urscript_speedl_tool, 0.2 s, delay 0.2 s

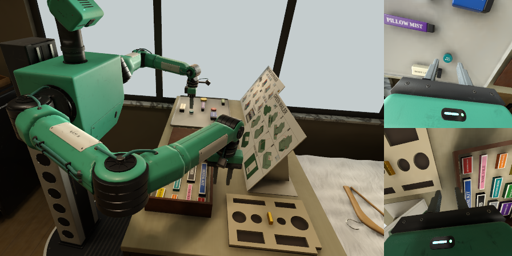R 127 551 615, 0 100 0, -100 0 9, 34. L 24 582 1313, 0 100 0, -8 0 -100, 45. Base. Camera 1469, 2 49 87, 100 -4 0

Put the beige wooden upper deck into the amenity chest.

speedl(in_tool([0.098, -0.219, 0.017, 0.00, -0.02, 0.00]), a=5) # right
rq_move(177) # right
speedl(in_tool([0.000, 0.000, 0.000, 0.00, 0.00, 0.00]), a=5) # left
rq_move(153) # left
set_base([0.000, 0.000, 0.00])
